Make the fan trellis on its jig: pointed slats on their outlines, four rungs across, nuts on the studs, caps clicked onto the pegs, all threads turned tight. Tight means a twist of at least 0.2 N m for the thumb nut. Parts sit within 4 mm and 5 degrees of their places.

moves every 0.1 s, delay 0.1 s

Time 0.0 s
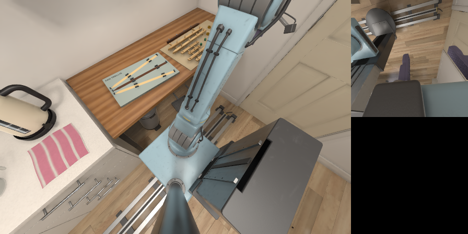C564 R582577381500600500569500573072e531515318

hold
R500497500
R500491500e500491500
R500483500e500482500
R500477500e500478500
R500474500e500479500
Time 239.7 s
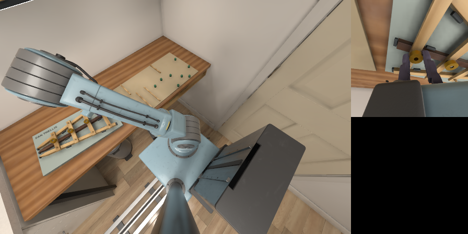C564 R389653336500600500468500405025e432545296

R499500500500499500510
R499500500500499500506
hold
hold
R500500499499499500500
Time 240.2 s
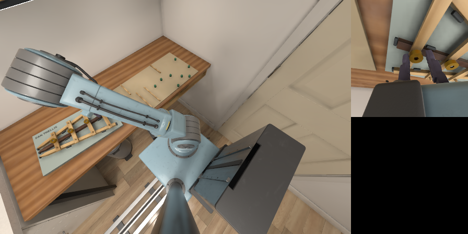C564 R389653336500600500468500405031e432545296

R500500501499497500500
R499500502500489500500
R497500502500471500500
R495500501500455500500
R494500500500447500500
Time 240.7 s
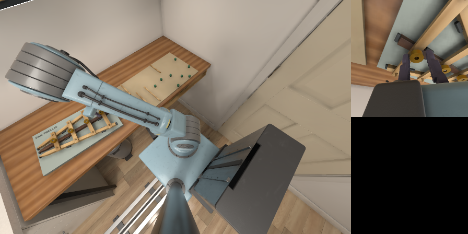C564 R388653337500600499499499400031e432544299

R493500498500444500500
R493500497500443501500
R494500495500442501500e507498521
R496500494501443500500e507498520
R497500493501442500500e507499518
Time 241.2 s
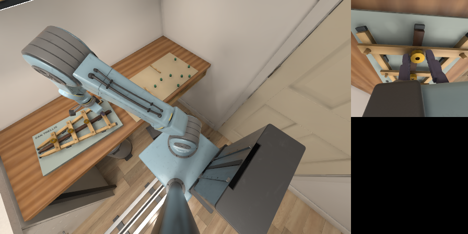C564 R384653335499600499588500453031e436543310

R499500492500442500500
R501500492500443500500
R502500493500443500500
R504500494500443500500
R505501494500443500500
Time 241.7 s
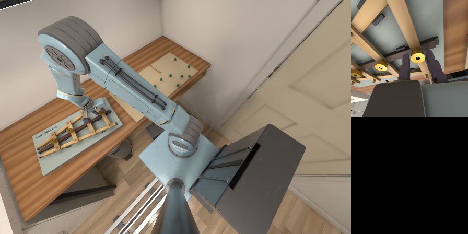C564 R384652331499600499582501558031e440542320

R506500495500443500500
R507500497500442500500
R508501499500443500500
R508501500500443501500
R508500502500443501500
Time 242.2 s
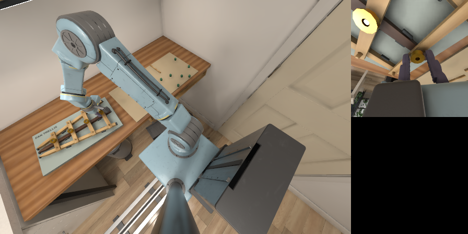C564 R388653329500600499486501599031e444542329

R507500504500444500500
R505500504500445500500
R504500505500445500500
R504500506500448500500
R503501507500450501500e509509521
